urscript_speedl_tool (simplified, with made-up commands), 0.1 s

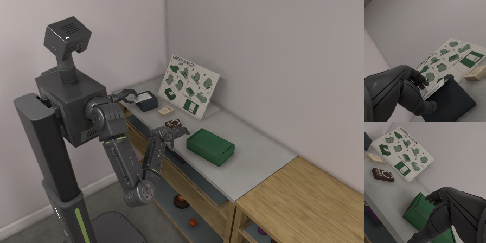R -17 933 1119, 22 93 28, 58 -36 73, 81, tips 12 -11 103, 18 88 105, 3 89 106, -10 90 102, -24 88 86. L -304 971 1566, 67 62 41, -53 79 -32, 36, tips 13 -16 104, 18 -64 105, 3 -64 105, -10 -64 102, -23 -66 92. Base. Camera 1053, 0 59 81, 100 0 0

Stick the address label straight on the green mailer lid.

right: speedl(in_tool([0.000, 0.000, 0.000, 0.00, 0.00, 0.00]), a=5)
right: rq_move(0)
right: set_thumb([0.000, 0.000, 0.000])
right: set_index([0.000, 0.000, 0.000])
right: set_middle([0.000, 0.000, 0.000])
right: set_ring([0.000, 0.000, 0.000])
right: set_little([0.000, 0.000, 0.000])
left: speedl(in_tool([0.000, 0.000, 0.000, 0.00, 0.00, 0.00]), a=5)
left: rq_move(143)
left: set_thumb([0.000, 0.000, 0.000])
left: set_index([0.000, 0.000, 0.000])
left: set_middle([0.000, 0.000, 0.000])
left: set_ring([0.000, 0.000, 0.000])
left: set_little([0.000, 0.000, 0.000])
set_base([0.000, 0.000, 0.00])
